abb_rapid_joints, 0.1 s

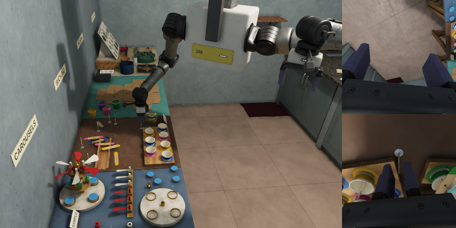R joints -45 21 13 111 25 -70 51, 110 -409 75, 0 0 -100, -82 -57 0, 19. L joints 147 78 -127 122 109 -100 42, 368 402 627, 0 0 -100, 0 -100 0, 94. Torso joints 598. Base. Camera 1298 408 1000, -76 -39 -53, -47 88 3
T_ROB_R: MoveAbsJ [-44.6,20.5,13.2,111.2,25.4,-70.1,50.7], vmax, fine, tool0;
T_ROB_R: g_MoveTo 19.5;
T_ROB_L: MoveAbsJ [146.7,77.6,-127.3,122.1,109.0,-100.0,42.4], vmax, fine, tool0;
T_ROB_L: g_MoveTo 94.0;
Set_torso [598.1];
Set_base [0.0,0.0,0.0];

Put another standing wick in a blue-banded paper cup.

T_ROB_R: MoveAbsJ [-43.9,20.3,12.7,109.4,25.0,-68.9,50.2], vmax, fine, tool0;
Set_base [-0.1,0.0,0.0];
